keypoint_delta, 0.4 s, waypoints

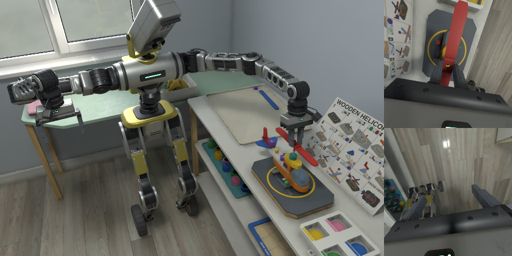R -470 578 830, 0 100 0, -91 0 -41, 110. L 368 699 896, 6 98 -17, -95 0 -33, 25. Base. Camera 917, -2 57 82, 100 4 0

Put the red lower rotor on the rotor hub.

R500500500 L500511500524500508477500491 B500500500
